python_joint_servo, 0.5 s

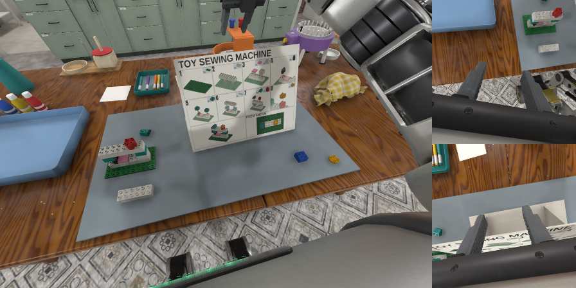R joints 92 25 -62 60 -115 94 26, 643 -203 326, 42 3 -91, 7 -100 0, 54. L joints 64 134 -46 120 -49 73 -25, 256 448 352, 47 -18 -86, -34 -94 0, 54. Torso joints 378. Base. Head -14 52. Camera 113 -18 484, 60 -15 -79, -24 -97 0
right.servo_j([1.610, 0.440, -1.079, 1.056, -2.010, 1.640, 0.449])
right.gripper.move(0.054)
left.servo_j([1.114, 2.344, -0.810, 2.101, -0.859, 1.272, -0.440])
left.gripper.move(0.054)
torso.move(0.378)
base.move(0.000, 0.000, 0.000)
head.move(-0.241, 0.908)

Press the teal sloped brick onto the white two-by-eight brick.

right.servo_j([1.609, 0.443, -1.078, 1.060, -2.010, 1.640, 0.450])
left.servo_j([1.112, 2.343, -0.808, 2.099, -0.859, 1.274, -0.440])
base.move(-0.004, 0.000, 0.280)
